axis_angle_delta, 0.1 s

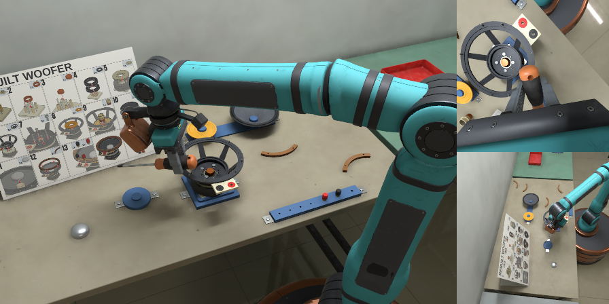R 364 349 144, -9 -18 -98, -91 41 1, 33. Camera -450 467 901, 72 -21 -66, -25 -97 3

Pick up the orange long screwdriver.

position: 2.1 -7.0 1.8; rotation: -0.21 0.01 0.98 12.8; gripper: 0.0
